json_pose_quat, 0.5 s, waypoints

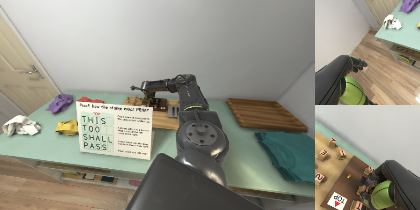R 480 -652 67, 0 0 -100, 35 -94 0, 4, tips 15 34 124, 16 60 125, 7 45 63, -10 43 56, -22 42 51. L 525 267 374, 0 0 -100, -100 0 0, 96, tips 15 12 123, 21 -106 124, 4 -106 125, -13 -107 122, -28 -104 102. Base. Head -60 40. Camera 65 -75 619, 38 -66 -65, -87 -50 0
{"right": {"position": [0.480, -0.652, 0.067], "rotation": [0.000, -0.984, -0.179, 0.000], "gripper": 0.004, "thumb": [0.015, 0.034, 0.124], "index": [0.016, 0.060, 0.125], "middle": [0.007, 0.045, 0.063], "ring": [-0.010, 0.043, 0.056], "little": [-0.022, 0.042, 0.051]}, "left": {"position": [0.525, 0.267, 0.374], "rotation": [0.001, 0.707, -0.707, -0.001], "gripper": 0.096, "thumb": [0.015, 0.012, 0.123], "index": [0.021, -0.106, 0.124], "middle": [0.004, -0.106, 0.125], "ring": [-0.013, -0.107, 0.122], "little": [-0.028, -0.104, 0.102]}, "base": [0.000, 0.000, 0.000], "head": [-1.052, 0.701]}

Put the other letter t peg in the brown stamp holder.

{"right": {"position": [0.480, -0.652, 0.059], "rotation": [0.004, -0.983, -0.183, 0.001], "gripper": 0.000, "thumb": [0.016, 0.043, 0.121], "index": [0.017, 0.051, 0.122], "middle": [0.007, 0.045, 0.062]}, "left": {"rotation": [0.001, 0.707, -0.707, 0.000]}, "head": [-1.050, 0.700]}
